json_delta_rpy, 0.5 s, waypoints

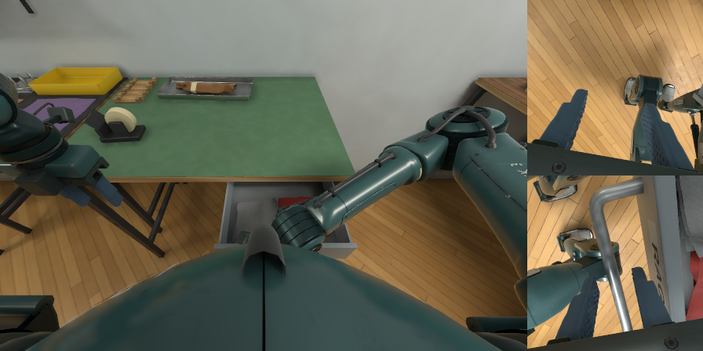R 220 -49 762, 0 0 -100, 100 1 0, 34. L 306 319 924, 0 0 -100, 0 -100 0, 55. Base. Head 0 50. Camera 106 0 1232, 64 0 -77, 0 -100 0

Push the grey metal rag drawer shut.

{"right": {"position": {"x": 1.1, "y": -0.9, "z": -19.5}, "rotation": {"roll": -0.2, "pitch": -0.1, "yaw": -0.4}, "grip": 0.28}, "left": {"rotation": {"roll": -0.2, "pitch": 0.0, "yaw": 0.1}}, "base": {"forward": 0.5, "left": -0.3, "turn_left": 0.0}, "head": {"pan": 0.1, "tilt": 0.0}}
